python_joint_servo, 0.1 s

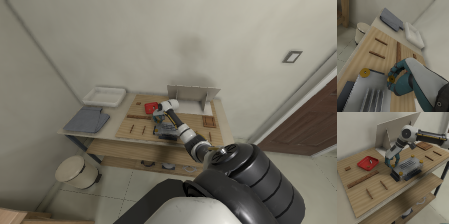R joints 23 23 75 41 -68 -36, 543 -350 80, 0 0 -100, 89 46 0, 15, tips 15 32 123, 25 61 125, 6 63 125, -10 40 63, -21 39 57. Torso joints 456. Base. Head -39 45. Camera 55 -56 760, 54 -44 -71, -63 -78 0
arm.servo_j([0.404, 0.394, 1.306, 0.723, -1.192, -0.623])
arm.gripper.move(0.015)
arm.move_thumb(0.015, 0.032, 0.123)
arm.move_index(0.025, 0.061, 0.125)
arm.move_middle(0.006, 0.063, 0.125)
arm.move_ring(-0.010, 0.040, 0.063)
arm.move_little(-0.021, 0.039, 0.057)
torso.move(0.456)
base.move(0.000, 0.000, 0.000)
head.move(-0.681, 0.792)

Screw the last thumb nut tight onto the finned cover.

arm.servo_j([0.324, 0.300, 1.410, 0.336, -1.101, -0.085])
arm.gripper.move(0.000)
arm.move_thumb(0.019, 0.061, 0.111)
arm.move_index(0.021, 0.044, 0.119)
arm.move_middle(0.005, 0.046, 0.117)
arm.move_ring(-0.010, 0.040, 0.060)
arm.move_little(-0.020, 0.039, 0.055)
